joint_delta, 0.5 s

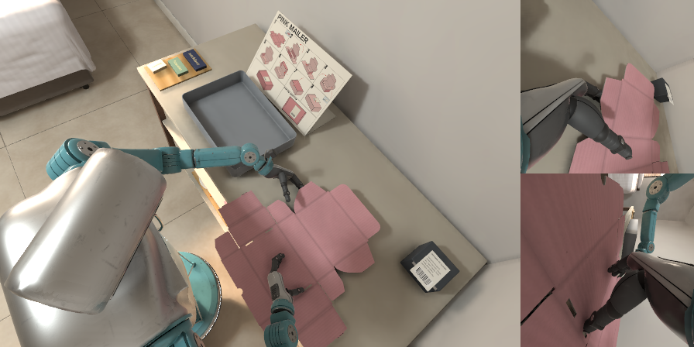R joints 13 75 -46 127 7 -11 -15, 419 -236 814, 77 0 -64, 3 100 4, 96, tips 14 -13 123, 19 104 125, 4 106 126. L joints 45 11 -37 72 70 -45 66, 592 -40 856, -10 -98 -14, -82 0 58, 96, tips 15 12 123, 21 -106 124, 4 -106 126. Torso joints 263. Base. Camera 200 -229 1767, 33 32 -89, 81 -57 9

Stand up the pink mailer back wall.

R500488492484497503495500t504501501i501503499m500500500 L502499500497501500499500t500500500i500500500m500500500 B500500500
